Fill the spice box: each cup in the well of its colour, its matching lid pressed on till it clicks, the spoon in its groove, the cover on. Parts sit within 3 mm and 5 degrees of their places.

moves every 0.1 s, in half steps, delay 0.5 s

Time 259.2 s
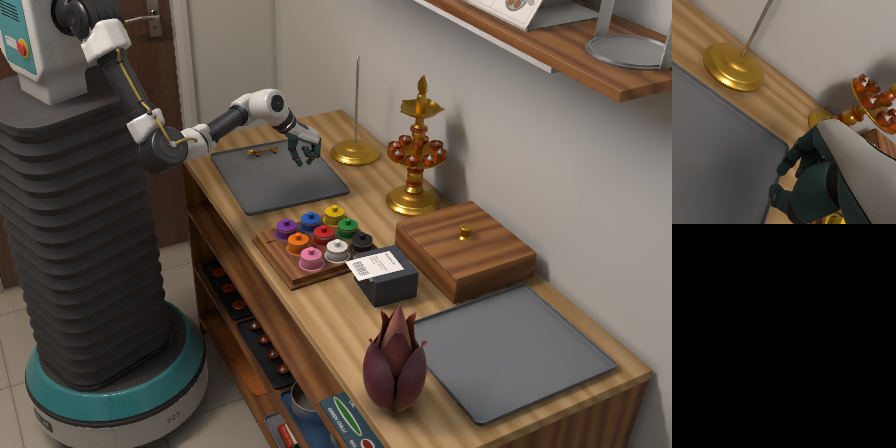C534 R483758711500600499588500547008t515530624i515563625m506543574r490540566l479539559e403715644

R472498556500458500500
R472498556500458500500
R473496558500458500500
R473496558500458500500
R472496556501458502500
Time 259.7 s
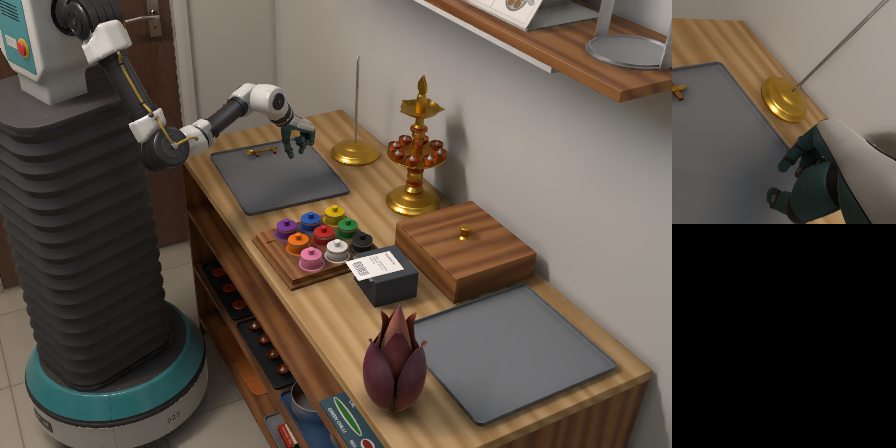C534 R477758725500600500566500575010t515529625i515564625m506544574r490540566l479539559e402719653

R472498556500458500500
R473496555500460500500
R472496556500460500500
R472496556500458500500
R472498556500458500500
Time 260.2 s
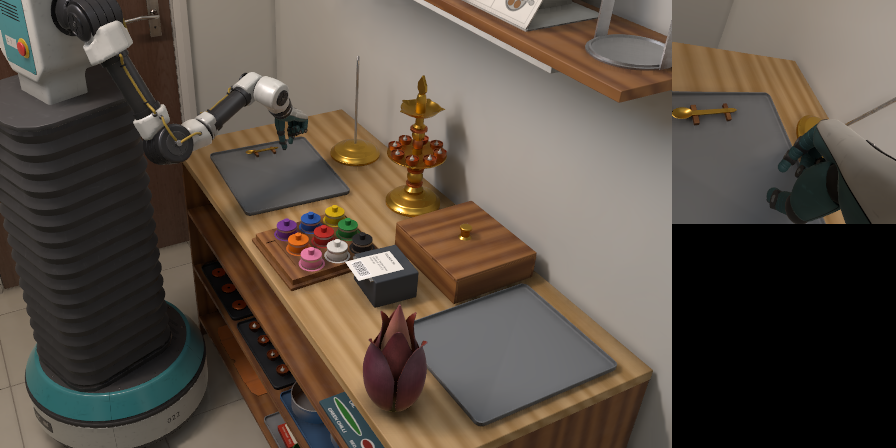C534 R470758738500600500535500594010t515529625i515564625m506544574r490540566l479539559e403721665

R472498556500458500500
R472500556500458500500
R472502556500458500500
R473502555500460500500
R475504548500464500500
